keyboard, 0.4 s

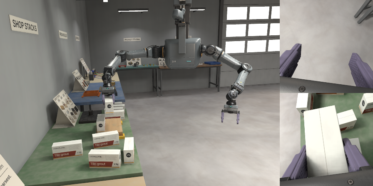R -251 417 1561, 11 75 -65, -98 0 -18, 62. L 644 579 1497, -26 79 -56, -91 0 42, 94. Base. Camera 688, -1 22 98, 100 4 0

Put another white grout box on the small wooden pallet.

R> x13 B 4 49 -3.7
